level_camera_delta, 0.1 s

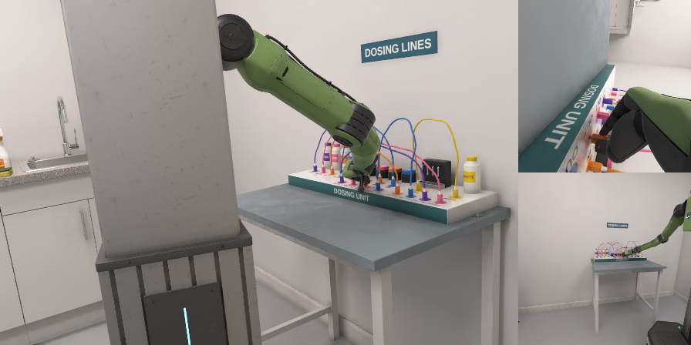R 329 350 1454, 60 52 60, -67 -8 74, 1, tips 15 36 124, 16 58 125, 6 45 62, -10 43 56. Base. Camera 1220, -2 19 98, 100 9 0

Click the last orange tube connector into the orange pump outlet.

R500501499499500500499t502508497i502493497m500500500r500500500
